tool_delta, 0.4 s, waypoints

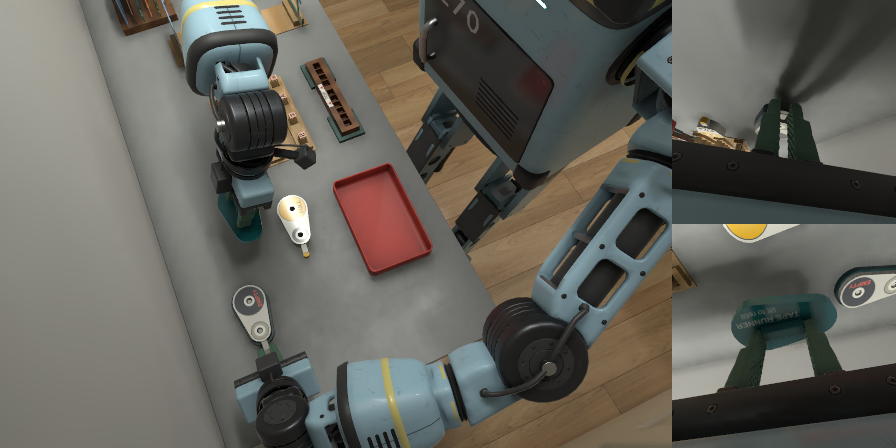R -152 728 345, -24 96 -12, 40 -1 -92, 41. L -106 835 131, -25 77 58, -92 0 -39, 9. Base. Camera 856, 0 92 40, 100 0 0

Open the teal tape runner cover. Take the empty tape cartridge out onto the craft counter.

R500497498500500500490 L499500498500500500491 B500500500
